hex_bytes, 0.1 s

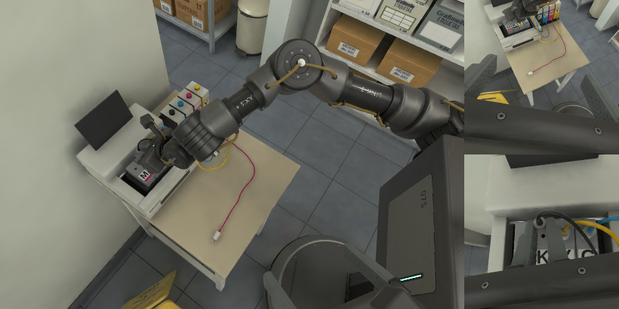R -214 740 406, -65 70 32, 44 0 90, 13. L 120 413 62, -34 61 72, 93 14 33, 110. Camera 902, 3 88 48, 100 -4 0

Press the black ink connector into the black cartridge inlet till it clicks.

7CD7F3821800800800FEA800800800800800800000
